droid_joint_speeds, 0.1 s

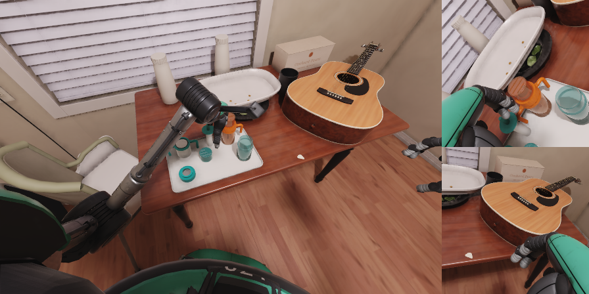R joints 39 122 -54 133 106 -17 25, 378 -348 1004, 8 36 -93, 99 -9 5, 70, tips 15 5 125, 24 90 126, 6 90 125, -10 40 66, -21 39 59. L joints 25 18 -30 125 5 -102 36, 454 99 944, 0 0 -100, -100 -4 0, 78, tips 15 -2 125, 24 -94 126, 6 -95 125, -10 -40 66, -21 -39 59. Torso joints 284. Base. Head 12 48. Camera 112 16 1331, 59 14 -80, 21 -98 -2

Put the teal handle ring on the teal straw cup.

[-0.46, -0.41, 0.16, -0.11, -0.41, 0.39, 0.61, 0.25, 0.000, 0.000, 0.000, 0.000, 0.000, 0.000, 0.000, 0.000, 0.000, 0.000, 0.000, 0.000, 0.000, 0.000, 0.000, -0.27, 0.25, 0.31, -0.04, 0.20, 0.35, -0.13, 0.15, 0.000, 0.000, 0.000, 0.000, 0.000, 0.000, 0.000, 0.000, 0.000, 0.000, 0.000, 0.000, 0.000, 0.000, 0.000, 0.000, 0.000, 0.000, 0.00, 0.00, 0.00]
